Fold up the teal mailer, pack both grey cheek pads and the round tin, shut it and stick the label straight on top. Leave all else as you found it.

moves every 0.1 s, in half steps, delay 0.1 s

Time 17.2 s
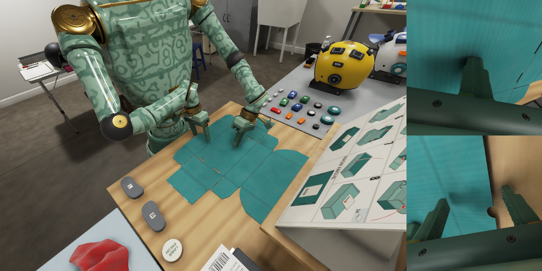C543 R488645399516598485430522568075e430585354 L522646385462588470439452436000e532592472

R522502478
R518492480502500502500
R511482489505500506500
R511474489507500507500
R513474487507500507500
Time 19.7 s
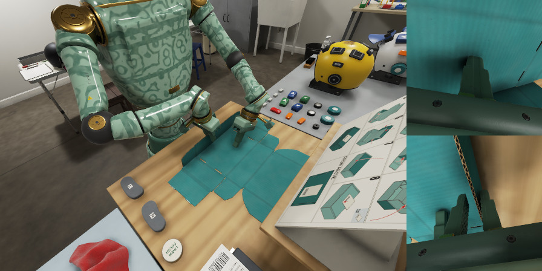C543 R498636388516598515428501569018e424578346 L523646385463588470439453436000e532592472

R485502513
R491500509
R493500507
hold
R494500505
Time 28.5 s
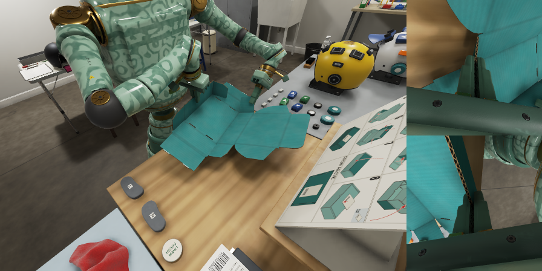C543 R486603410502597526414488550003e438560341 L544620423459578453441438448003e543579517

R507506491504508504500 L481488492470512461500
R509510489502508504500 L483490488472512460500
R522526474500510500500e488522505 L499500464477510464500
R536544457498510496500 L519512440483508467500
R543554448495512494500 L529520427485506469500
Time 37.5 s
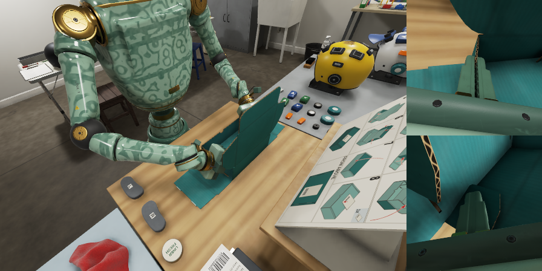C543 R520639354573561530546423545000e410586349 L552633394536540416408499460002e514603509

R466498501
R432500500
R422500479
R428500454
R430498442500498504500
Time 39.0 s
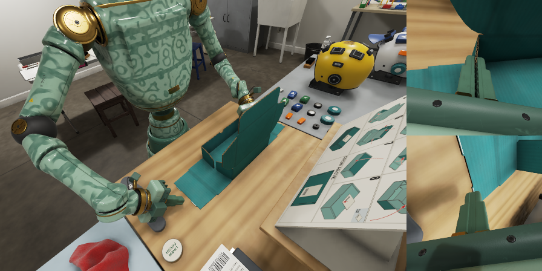C543 R472639322564569534550429550000e382574342 L552633393536540416408499460002e514603509

R502500500
L502508504496500496500
L505508508488500505500
L509508511481500514500
L511510513477500516500
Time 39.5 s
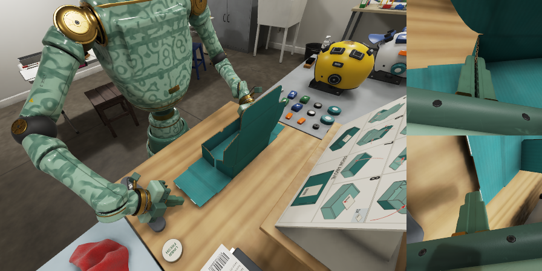C543 R472639322564569534550429550000e382574343 L553634394534537414408492460003e514603509

L509510511479500514500
L507510509487500509500
R500500500500498500500
hold
hold
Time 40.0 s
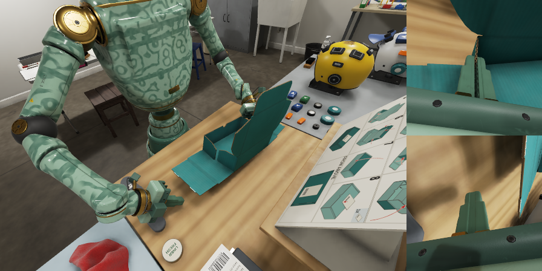C543 R472639322564569534550429550000e383574342 L555634395531529410410479462003e516601512

R524496524 L499510506
R544490544
R542466542500502500500e501486490
R531444529
R522438520498504498500 L498510504502500496500
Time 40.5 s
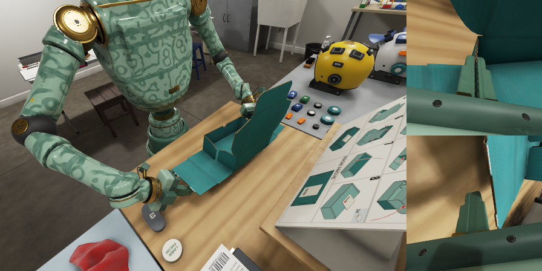C543 R479634329564569534551429550000e383574342 L555634395531529410410479462003e516601512

R520444520495506494500 L496508504505500493500
R520458522493508493500 L494508503509500489500
R524472524491510495510 L492506499513500487500
R526484526486512499508 L492506499513500485500
R528490526478512502519 L494506499512498483500
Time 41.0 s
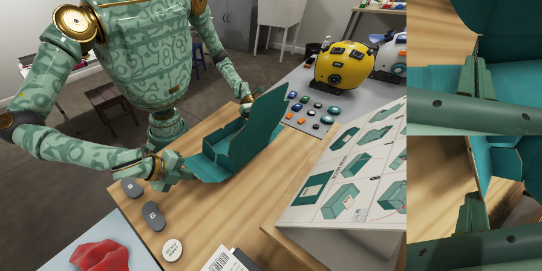C543 R485623334568569524552431550008e380568340 L554633395533534412409487461003e515602511

R527498528474512502500 L496510498510500483500
R524500526472510505519 L498512498509500487500
R526494526475508510500 L500514500505498491500
R531484527477506512518 L500514502501498494500
R530484525481502514500
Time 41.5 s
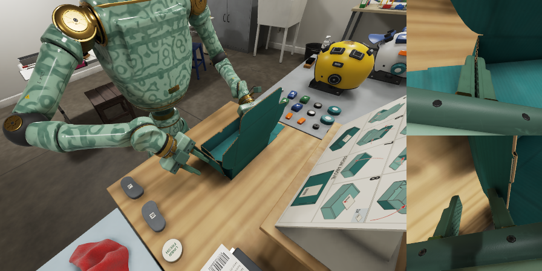C543 R492620343565576499561449560055e385571340 L552633394535538414408498461002e514602509

R528490524485500513505
R526500522
R526510524500500500504
R526516524504500496500
R526518524505500493500
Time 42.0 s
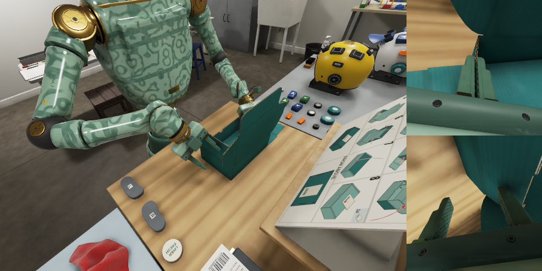C543 R499620348561579494564455563064e393575341 L552633394536538415408498461002e514603509

R526524526513500489500
R528530526519500484479
R528524526
R524520524496498504500
R520524520480498522504
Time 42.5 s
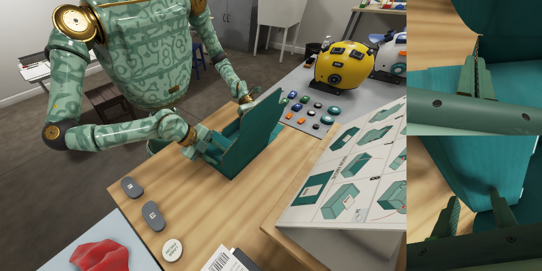C543 R506626355568573501559444558043e396581345 L552633394536538415408498461002e514603509

R511532513467500535500
R507536505463500540500
R502540500463500540497
R500554496460500544500e581512527
R495560492456498548500
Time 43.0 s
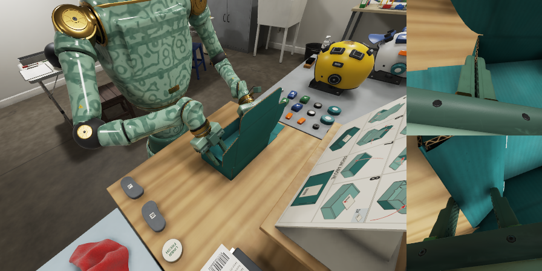C543 R507636357539588472571491570044e417586351 L552633394536538415408498460002e514603509

R495540492469498533500
hold
hold
hold
R492504497500502500482
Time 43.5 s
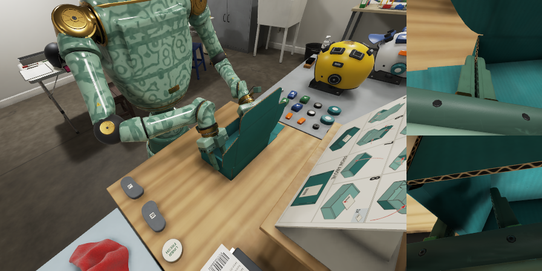C543 R507641356527588460570510570045e424587355 L552633394536538415408498460002e514603509

R487508493500502502471
R487510493498500502500
R491514495496500504490
R493520495497500506490
R494524497497500506490
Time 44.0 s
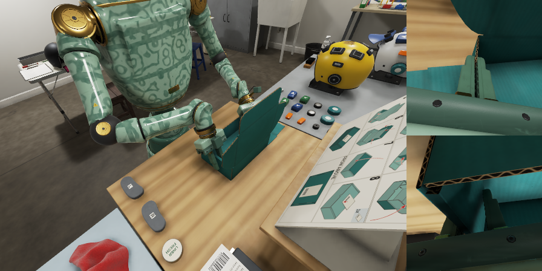C543 R505641355528588461571509570025e422587354 L552633394536538415408498461002e514602509

R494524497497502506490
R496524496497502508490
R496524496497500508490
R496522496497500508490
R496520498497502508490
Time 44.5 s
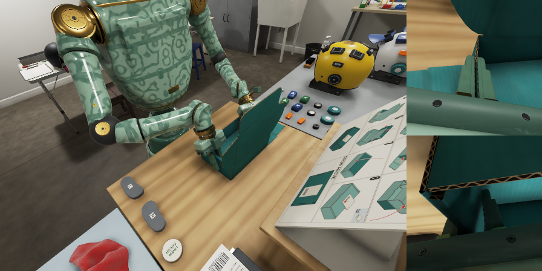C543 R505642355528588461571509570021e421587354 L552633394536538415408498461002e514602509

R498520498497502506490
R498518500497500506490
R500516500497500506491
R502514504497500506493
R502512504496502504507
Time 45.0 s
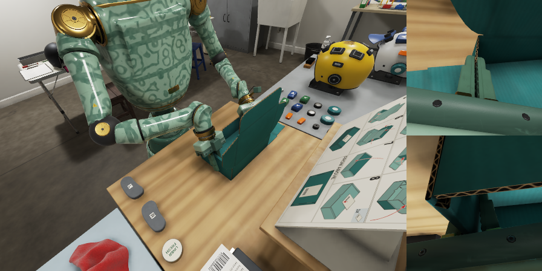C543 R504643354527588460571510570015e421588354 L552633394536538415408498461002e514602509

R502510502
R502506500
R500514500
R502524500
R502526500
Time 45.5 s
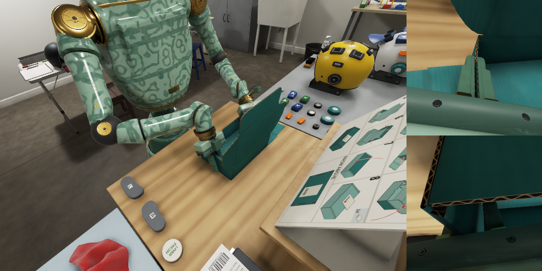C543 R504644355526588460571511570022e422588354 L552633394536538415408498461002e514602509

R502520500498500500504
R502502500502500496500
R504484500503502490514
R506472499505502486500e484490483
R506472503509500485500
